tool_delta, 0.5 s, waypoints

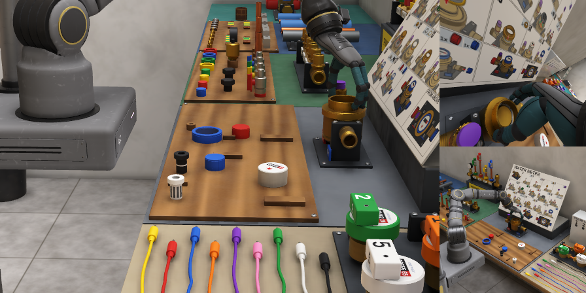R 223 338 1252, -1 100 2, 50 2 -87, 60, tips 13 3 104, 20 75 106, 5 75 105. Base. Camera 1264, 0 32 95, 100 0 0

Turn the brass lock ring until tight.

R497498498499499364501t500501500i500501500m500500500
